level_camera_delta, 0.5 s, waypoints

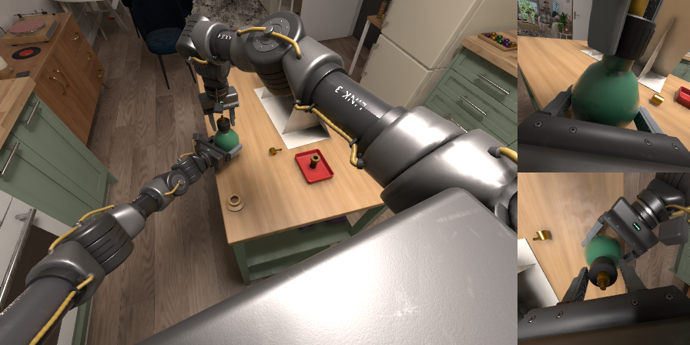R -120 512 562, 0 100 0, -93 1 -38, 54. L -115 605 570, 53 22 82, 84 0 -55, 92. Base. Head -24 55. Camera 651, 0 82 58, 100 0 0

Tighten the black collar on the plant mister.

R500499500500382500503 L501500500500500500490 B500500500
